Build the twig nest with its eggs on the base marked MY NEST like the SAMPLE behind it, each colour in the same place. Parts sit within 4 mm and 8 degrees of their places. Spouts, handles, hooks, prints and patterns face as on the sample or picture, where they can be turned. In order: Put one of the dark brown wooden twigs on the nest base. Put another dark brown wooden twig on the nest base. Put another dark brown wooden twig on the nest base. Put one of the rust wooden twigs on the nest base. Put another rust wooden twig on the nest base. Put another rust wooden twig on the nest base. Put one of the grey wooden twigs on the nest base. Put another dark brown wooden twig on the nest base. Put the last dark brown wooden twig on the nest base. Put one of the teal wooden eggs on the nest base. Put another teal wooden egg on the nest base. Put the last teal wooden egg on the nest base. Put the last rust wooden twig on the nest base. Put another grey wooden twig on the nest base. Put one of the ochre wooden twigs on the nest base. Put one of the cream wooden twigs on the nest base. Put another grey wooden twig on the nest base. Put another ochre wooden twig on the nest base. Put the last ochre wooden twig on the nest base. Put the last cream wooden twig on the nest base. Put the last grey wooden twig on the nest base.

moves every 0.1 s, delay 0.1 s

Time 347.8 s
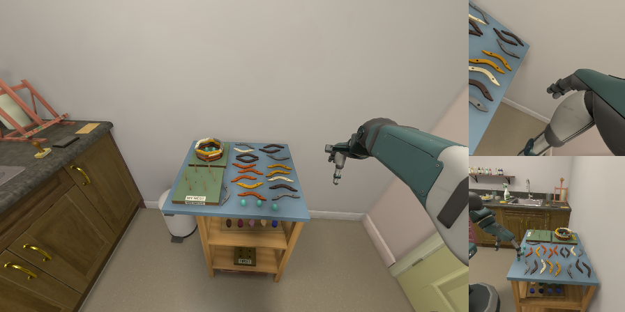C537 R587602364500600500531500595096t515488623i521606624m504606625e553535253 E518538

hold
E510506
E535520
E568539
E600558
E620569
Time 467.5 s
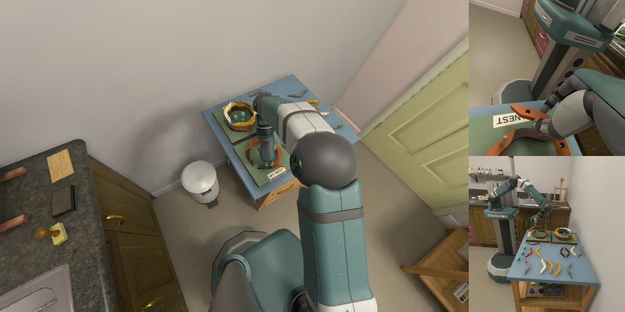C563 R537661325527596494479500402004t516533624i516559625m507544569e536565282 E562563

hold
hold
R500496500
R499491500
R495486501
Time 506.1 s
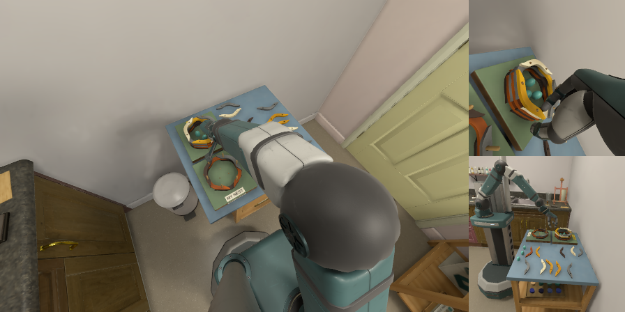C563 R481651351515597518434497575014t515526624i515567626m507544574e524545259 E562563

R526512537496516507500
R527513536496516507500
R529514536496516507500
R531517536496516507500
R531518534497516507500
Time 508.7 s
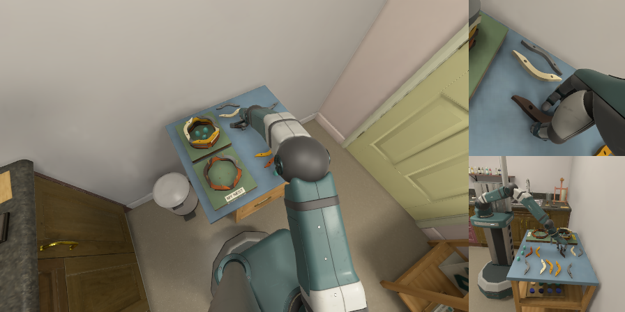C563 R510680387496600499488500599014t515526624i515567626m507544574e533577288 E562563

Rt500504500i500494500
Rt500504500i501494500
hold
Rt500504500
Rt500501500i500497499
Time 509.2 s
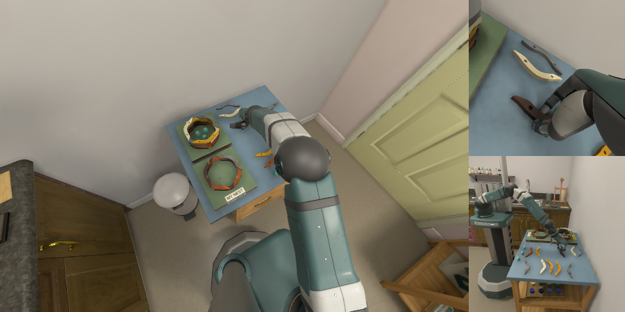C563 R510680387496600499488500599005t515532624i516560626m507544574e533577288 E562563

Rt500502499i500495498m500499499
Rm500500497
Rt500504499i501495499
R500499500m500500497
R500494500
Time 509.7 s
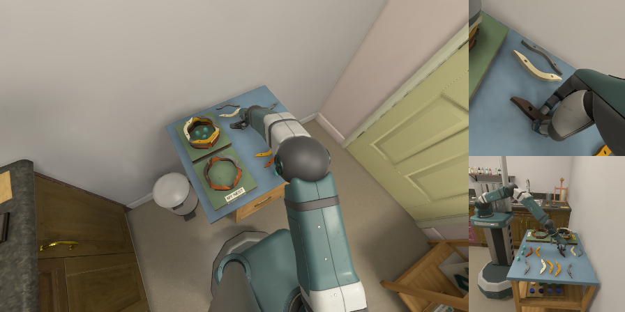C563 R510680387496600499488500599005t515531624i516558625m507544572e533577288 E562563

R500488499
R501480491
R503474480
R504473467
R505476458
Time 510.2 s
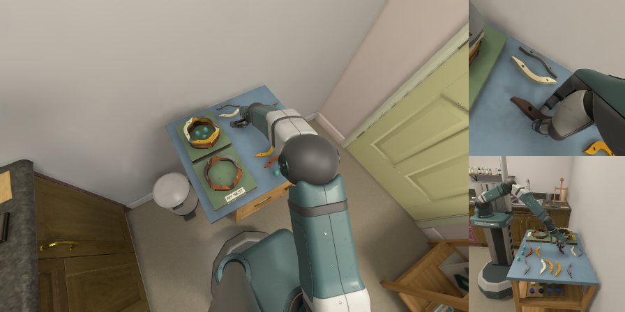C563 R511673383495600500488500599004t515531624i516558626m507544570e533569284 E562563

R506479454
R507481452
R507483451499500500500
R507484451
R507485451
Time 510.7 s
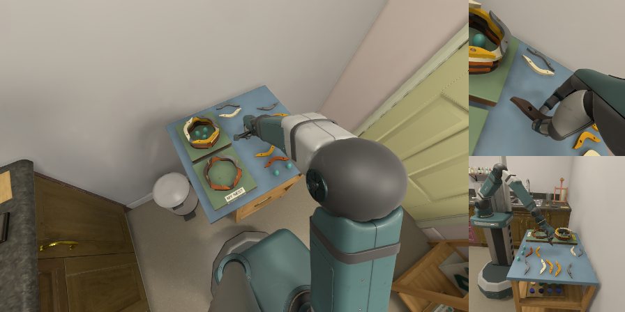C563 R514661358495600500488499599004t515531624i516558626m507544570e536548267 E562563

R508486450
R508486450
R508487450499500501500
R507490454
R507492460
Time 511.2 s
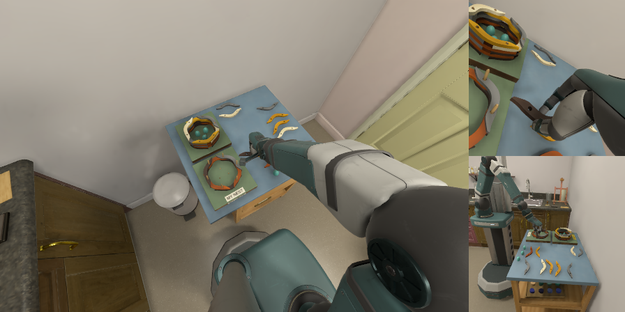C563 R518653332494600500488499599004t515531624i516558626m507544570e540534247 E562563

R505496471499500500500
R503499482
R501500492
hold
hold
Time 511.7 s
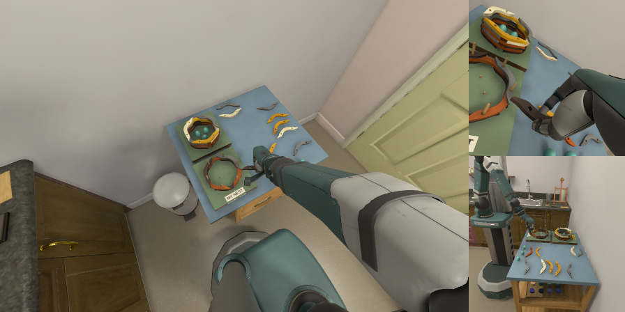C563 R521651318494600500488500599004t515531624i516558626m507544570e542530236 E562563

hold
B496500500
B484500500
Rt501504499i500497499m500500499 B468500500
B455500500
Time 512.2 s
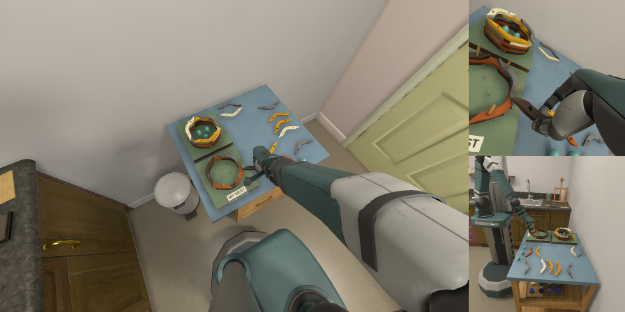C563 R520652318494600499488500599004t515531624i516558626m507544570e542530236 E562563

B448500500
B449500500
B457500501
B471500501
B488500500
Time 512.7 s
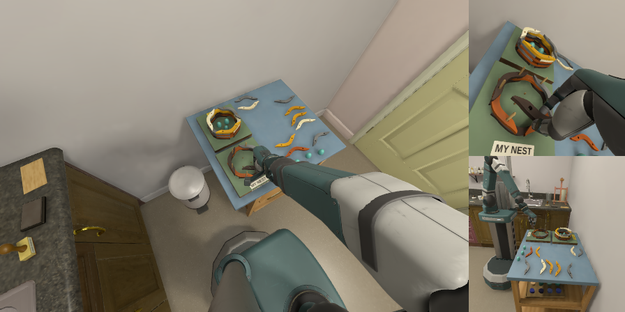C563 R521651318494600499488500599004t516532624i516558626m507544569e544530237 E562563

hold
hold
hold
hold
hold
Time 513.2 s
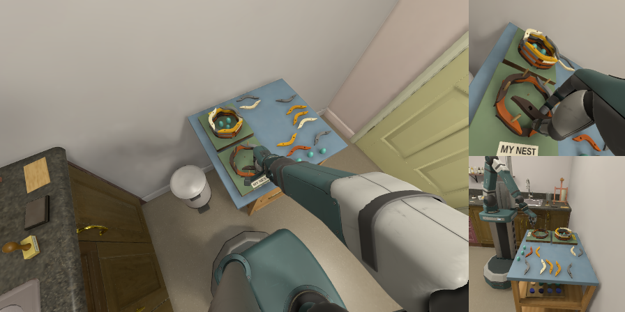C563 R521651318494600499488500599004t516532624i516558626m507544569e542530236 E562563

hold
R500504500
R499508501500499499500
R500511501
R500510501
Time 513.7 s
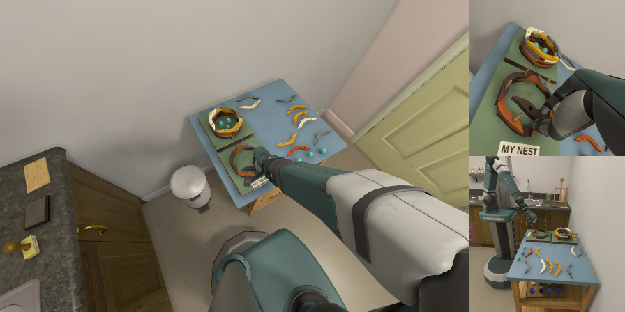C563 R521654318495600499487500599004t516532624i516558626m507544569e541531238 E562563

R500509500
R500508500
R500508500
R500507500
R500506499
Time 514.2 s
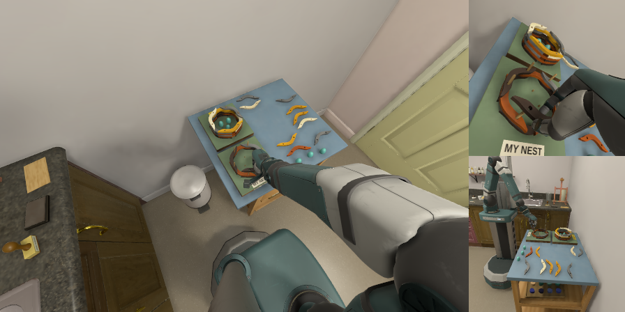C563 R521659318495600499487500599004t516532624i516558626m507544569e540533243 E562563

R500505499
R500504500
hold
hold
hold
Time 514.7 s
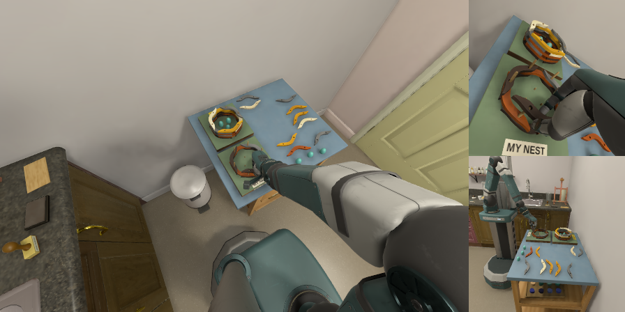C563 R521661318495600499487500599004t516532624i516558626m507544569e540533245 E562563

R500503500
R500508500
R500514500
R500518499
R500516500
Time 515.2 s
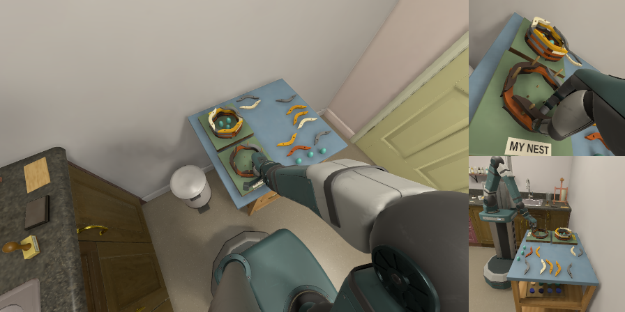C563 R521665318495600499487500599004t516532624i516558626m507544569e539535248 E562563

R500511500
hold
R500501499
hold
hold
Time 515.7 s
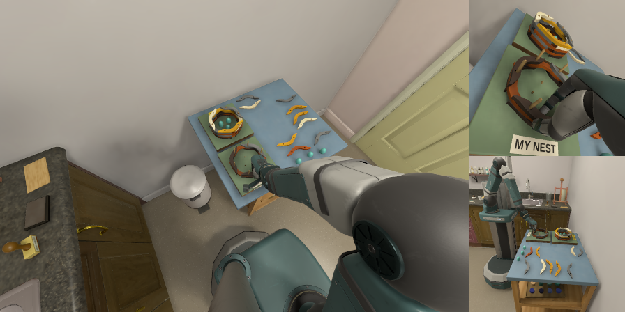C563 R521669318495600499487500599004t516532624i516558626m507544569e538537253 E562563

Ri500497499
Rt500501500i500499500
Rt500499500i500501500
Rt500496500i500503500
Rt500495500i499505500
Rt500493500i499510499m500500502
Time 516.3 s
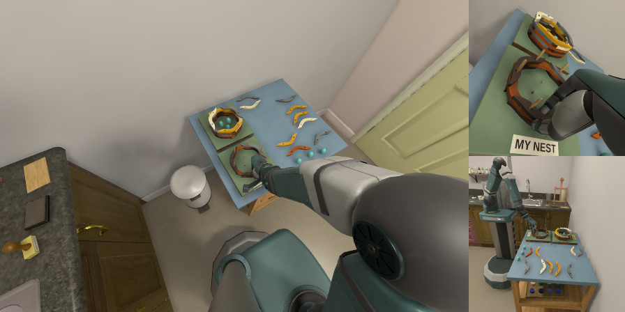C563 R521669318495600499487500599006t516531624i516560626m507544569e538537253 E562563

Rt500497500i500507499
Rm500499503
R500499500i500501500m499500502
R500494500m499500502
R500487501m500500502
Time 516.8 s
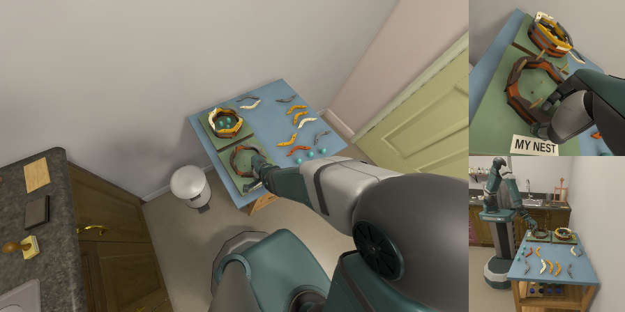C563 R521669318495600499487500599015t516526624i515568625m507543572e538537252 E562563

R504477503i500499500
R509470508500502499500m500500501
R521472517500505499500
R533480525500508499500
R540489529500509499500
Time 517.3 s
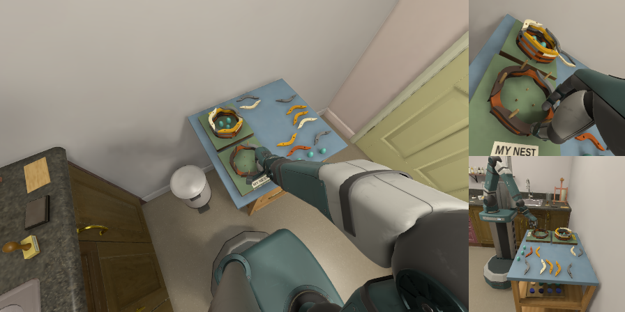C563 R525657322496600500491500600014t516526624i515568625m506543574e542533244 E562563

R543496529500510499500
R546500527500510499500
R548503525500509499500
R550505522500509499500
R550507519501509499500
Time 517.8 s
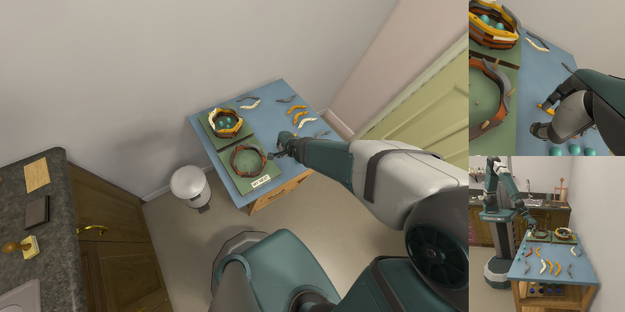C563 R547655337497600500508501600014t516526624i515568625m506543574e548536250 E562563

R551508517501509499500
R552508515500509499500
R552509513500508499500
R552510510500508499500
R553510508500508499500
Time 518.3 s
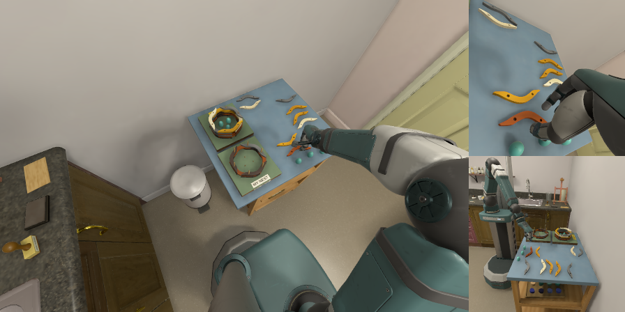C563 R574659346498600500525501597014t516526624i515568625m506543574e558542259 E562563

R552511506501508499500
R548511503501507499500
R542510501500506499500
R531508500500505499500
R519506500
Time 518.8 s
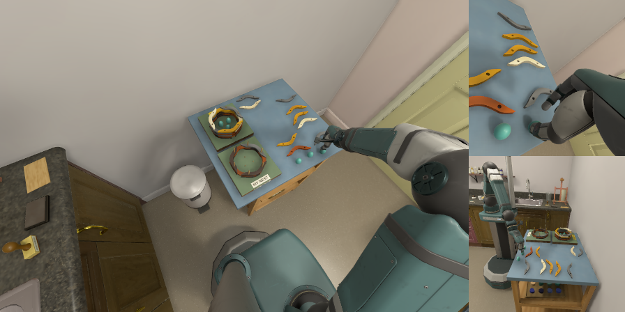C563 R599665349499600500538501592014t516526624i515568625m506543574e568549264 E562563

R509504499
hold
hold
hold
R500506500t500494500i500507500
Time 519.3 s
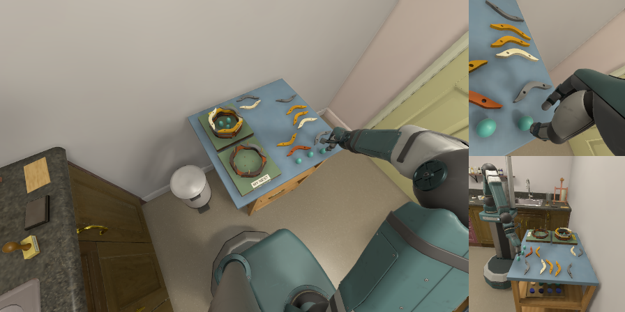C563 R604667349500600500540500592014t516526624i515568625m506543574e571551265 E562563

R500513500500501501500t500493500
R500521501
R500525500
R500522500
R500515500
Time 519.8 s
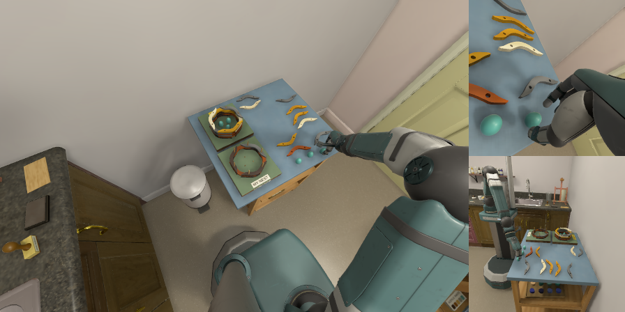C563 R604675350499600500541501591024t515519624i515574625m506543574e573555269 E562563

R500507499
hold
hold
hold
Rt500506500i500495500
Rt500512500i500489500
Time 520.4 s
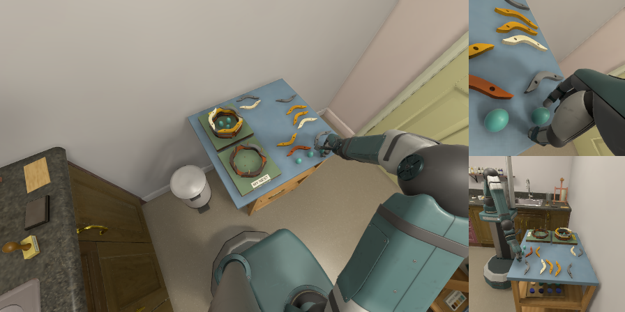C563 R604679349499600500541500591025t515519624i515574625m506543574e573557271 E562563

Ri500489500
Rt500503500i500498500
Rt500503499i500497499m500500497
Rt500504499i500496499
Rm500500497
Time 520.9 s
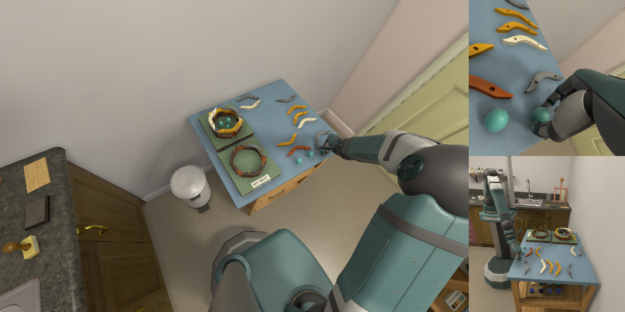C563 R604679349499600500541500591011t515528624i516566625m506543574e573557271 E562563

Rm500500497
R500499500
R500494500m500500498
R498488500
R490481501500498500500
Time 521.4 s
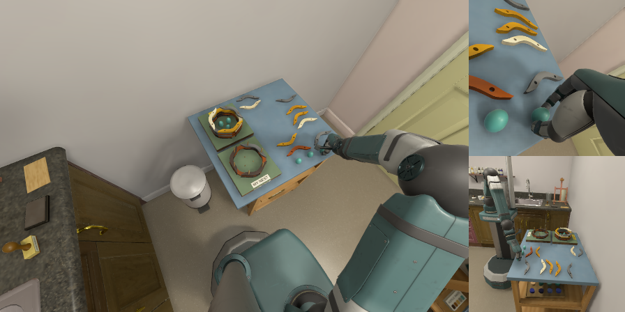C563 R604678349499600500541500591010t515529624i515565625m506543569e573557271 E562563

R480475503500496500500
R468474503500494500500
R458475502500492500500
R453478501500491500500
R451481500500491500500
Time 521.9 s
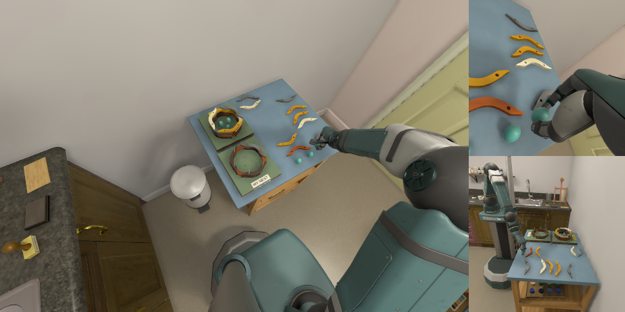C563 R591666350500600500533500594010t515529624i515565625m506543569e566548265 E562563

R450483499500491500500
R449484497500491501500
R449486495500491501500
R449487493500490500500
R448489491499490500500
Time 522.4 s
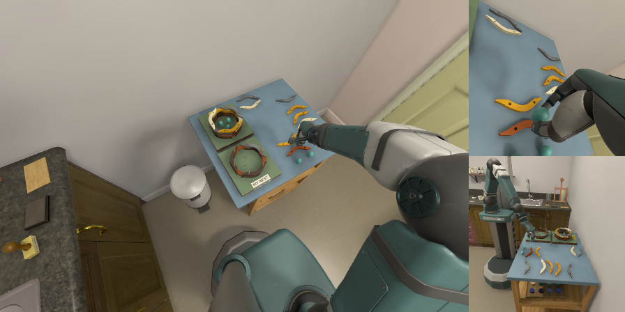C563 R565656349500600500517500599010t515529624i515565625m506543569e554541259 E562563

R448491488499490501500
R449494486500490501500
R449498484500490500500
R450505482500489500500
R453512481500490500500
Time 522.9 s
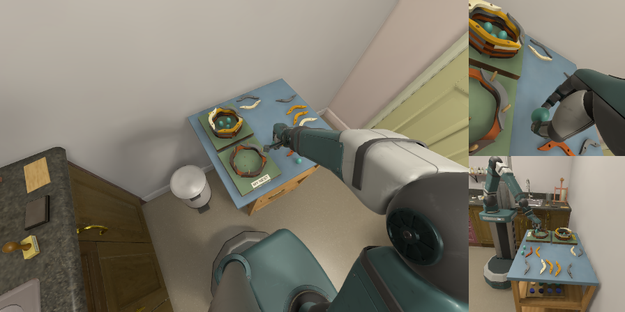C563 R539653342500600500497500600010t515529624i515565625m506543569e545537252 E562563

R463521484500492501500
R473527488500495501500
R484525493500497501500
R493517497
R497508498
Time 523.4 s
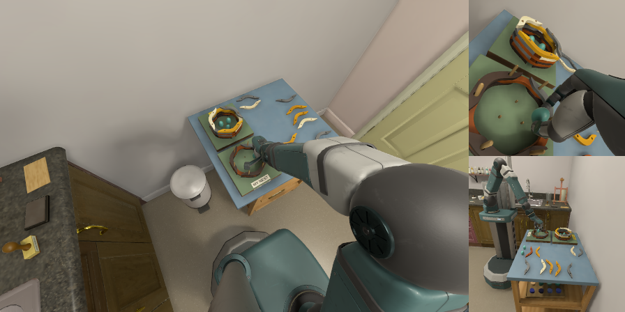C563 R522663335499600500485500599010t515529624i515565625m506543569e539539256 E562563

R499502499
hold
hold
R500501500499500500500
R500503500
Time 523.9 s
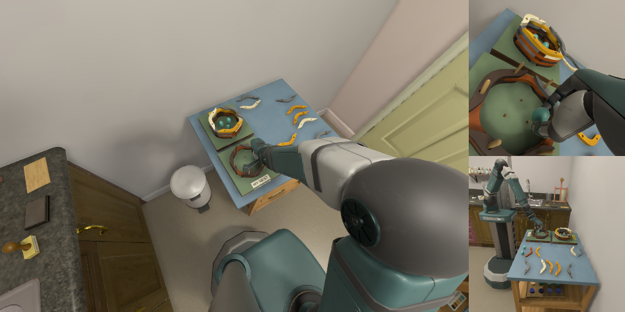C563 R522665335499600500484500599010t515529624i515565625m506543569e539540257 E562563

R500505500499500500500
R500505500499501500500
R500505499
R500505499
R500506500499500500500
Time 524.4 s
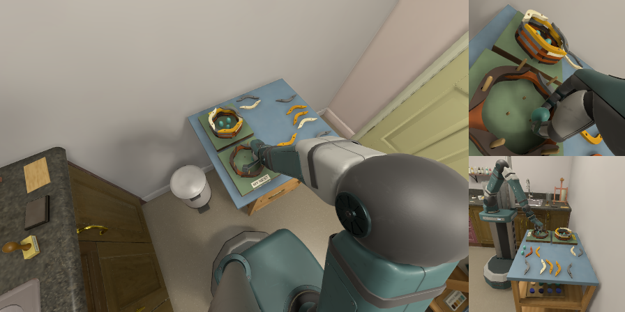C563 R521668335499600498485502599010t515529624i515565625m506543569e538542259 E562563

R500506500
R500506500
R500505500
R500505500
R500505499
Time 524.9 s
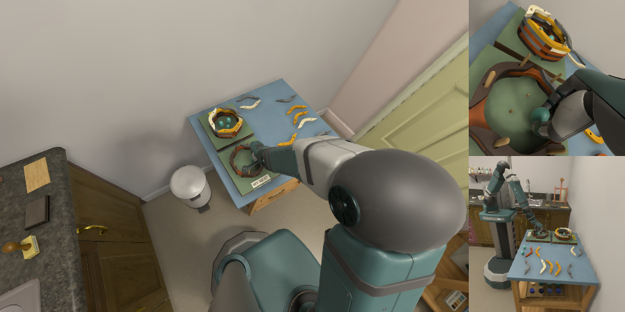C563 R521671335499600497485503599010t515529624i515565625m506543569e538543261 E562563

R500504499
hold
hold
hold
Rt500502500i501498500
Rt500499500i500499500
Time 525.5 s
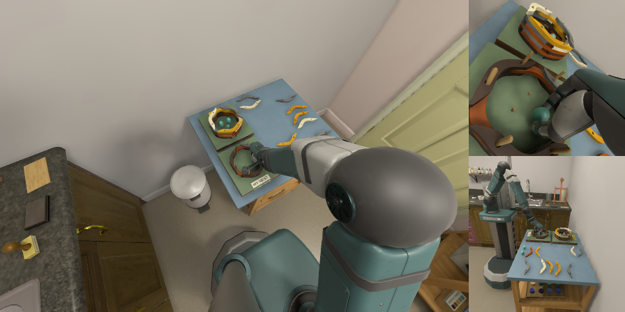C563 R521673335499600497485503599010t515529624i515565625m506543569e538544263 E562563

Rt500498500i500502500
Rt500496500i500504500
Rt500493500i500507500m500500501
Rm500500502
Rm500499503
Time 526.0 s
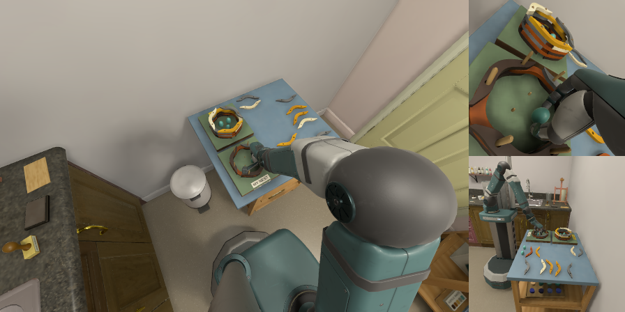C563 R521673335499600497485503599018t515524624i515570626m506543569e538544263 E562563

Rm500500504
hold
hold
R500497500
R500491500m500500501
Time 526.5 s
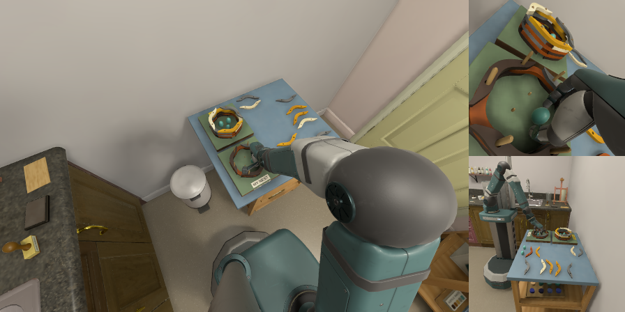C563 R521672335499600497485503599022t515521624i515573626m506543573e538544263 E562563

R499481499
R497470498
R487467492500499501500
R473472484500497503500
R463479477500495503500
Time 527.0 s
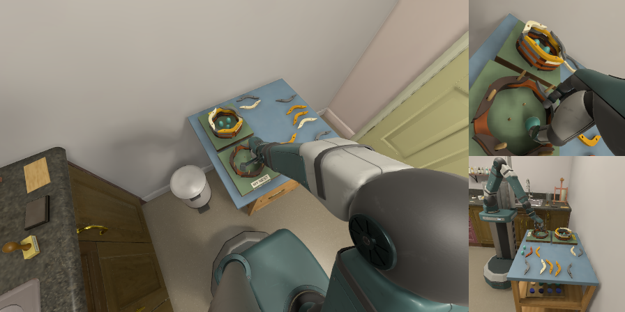C563 R517660332498600498484502599022t515521624i515573626m506543574e538538254 E562563

R459484472500494504500
R459488469500494504500
R459490467499494504500
R460492465499494505500
R461495463499494505500
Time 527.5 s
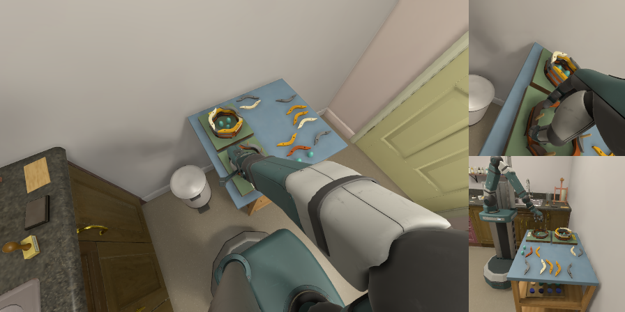C563 R497652317491600497473501596022t515521624i515573626m506543574e535532241 E562563

R464497462498494504500
R468499464498494504500
R475502470499496504500
R484505480499497503500
R491505489
